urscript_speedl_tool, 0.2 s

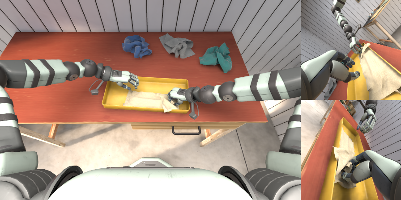R 108 629 324, -12 99 7, -84 -14 52, 17, tips 12 18 104, 17 46 106, 3 48 105, -11 45 102. L -83 565 364, 43 90 0, -90 43 1, 23, tips 13 -21 104, 17 -56 105, 4 -57 105, -10 -57 102. Base. Head 0 62. Camera 1515, 0 88 47, 100 0 0

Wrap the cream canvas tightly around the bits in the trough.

speedl(in_tool([0.000, 0.000, 0.000, 0.00, 0.00, 0.00]), a=5) # right
rq_move(218) # right
set_thumb([0.000, 0.000, 0.000]) # right
set_index([0.000, -0.018, -0.004]) # right
set_middle([0.000, -0.015, 0.000]) # right
set_ring([0.000, -0.015, 0.000]) # right
speedl(in_tool([0.000, 0.000, 0.000, 0.00, 0.00, 0.00]), a=5) # left
rq_move(184) # left
set_thumb([0.000, 0.000, 0.000]) # left
set_index([0.000, 0.000, 0.000]) # left
set_middle([0.000, 0.000, 0.000]) # left
set_ring([0.000, 0.000, 0.000]) # left
set_base([0.000, 0.000, 0.00])
set_head([0.00, 0.00])
